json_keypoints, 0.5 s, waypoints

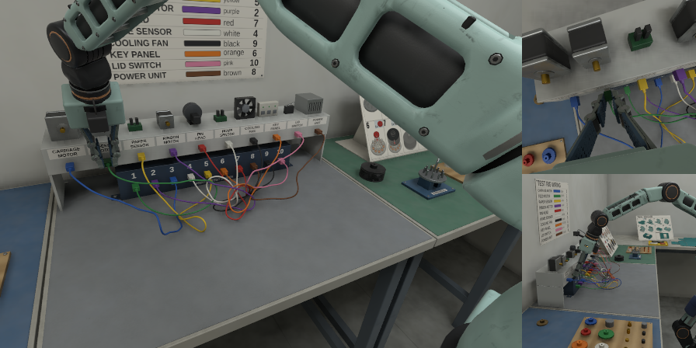R 775 115 937, 39 -9 -92, -22 -98 0, 15. Base. Camera 87 258 1263, 66 -58 -49, -63 -77 6
{"arm": {"points": [729.0, 125.7, 1046.9, 779.3, 131.7, 936.8, 771.6, 97.8, 936.9]}, "base": [0.0, 0.0, 0.000]}

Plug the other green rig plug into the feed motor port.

{"arm": {"points": [743.5, 122.2, 1044.8, 793.0, 121.1, 935.1, 788.6, 101.6, 935.1]}, "base": [0.3, 0.6, 0.000]}
